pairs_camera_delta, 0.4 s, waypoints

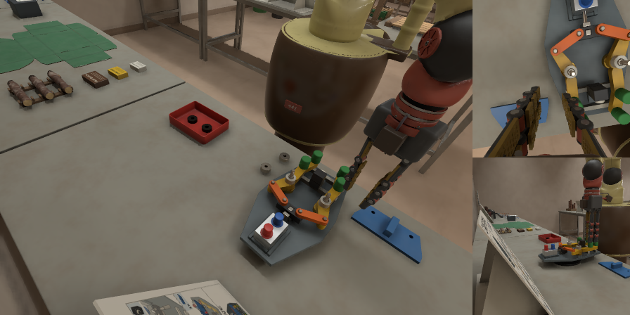R 249 63 496, -9 71 70, -62 -59 52, 34. Base. Camera 504, 8 -71 -70

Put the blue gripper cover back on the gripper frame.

position x=+112 y=+66 z=+46 rotation rx=+0.6 ry=-5.6 rz=-5.9 grip=-4 | base forward=+0 left=+0 turn_left=+0.0
